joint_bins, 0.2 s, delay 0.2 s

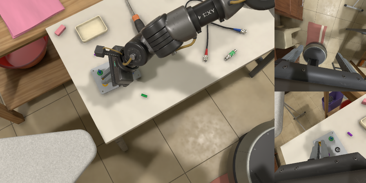R joints -53 122 24 73 -33 7 130, 632 -673 872, 54 -20 -82, -34 -94 0, 7. L joints 133 -9 -132 87 -42 44 -171, 527 -3 947, 0 0 -100, 0 -100 0, 110. Torso joints 592. Camera 674 -353 1671, -13 -28 -95, -87 49 -2

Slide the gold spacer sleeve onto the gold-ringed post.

123 128 129 127 131 126 129 0 128 128 128 128 128 128 128 255 128
